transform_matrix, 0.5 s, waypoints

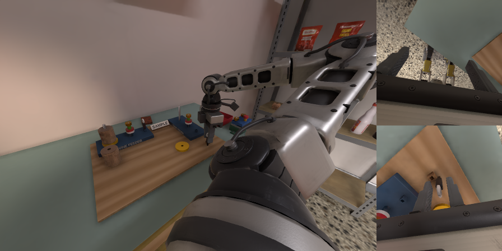R 185 -497 52, 0 1 -100, -65 76 1, 28. L 429 91 287, 0 0 -100, 0 -100 0, 110. Base. Head -65 30. Camera 79 -82 347, 37 -78 -50, -90 -43 0
right matrix: -0.764 -0.646 -0.005 0.185 -0.646 0.764 0.005 -0.497 0.000 0.007 -1.000 0.052; gripper: 0.028
left matrix: 1.000 0.000 0.001 0.429 0.000 -1.000 0.000 0.091 0.001 0.000 -1.000 0.287; gripper: 0.110
base: 0.000 0.000 0.000
head: -1.128 0.519

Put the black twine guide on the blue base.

right matrix: -0.769 -0.639 -0.004 0.185 -0.639 0.769 0.004 -0.497 0.001 0.006 -1.000 0.043; gripper: 0.000
